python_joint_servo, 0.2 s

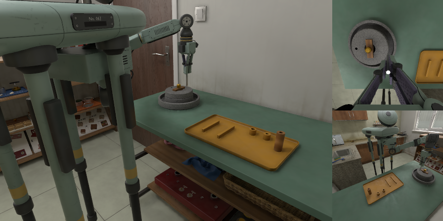R joints -40 108 70 96 68 107 -44, 692 -99 212, -1 -1 -100, -32 -95 1, 6. Torso joints 600. Base. Camera -388 -573 474, 80 45 -39, 48 -88 -4
arm.servo_j([-0.694, 1.887, 1.224, 1.678, 1.195, 1.859, -0.776])
arm.gripper.move(0.006)
torso.move(0.600)
base.move(0.000, 0.000, 0.000)

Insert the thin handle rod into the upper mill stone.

arm.servo_j([-0.770, 1.914, 1.257, 1.608, 1.197, 1.852, -0.627])
arm.gripper.move(0.000)
torso.move(0.601)
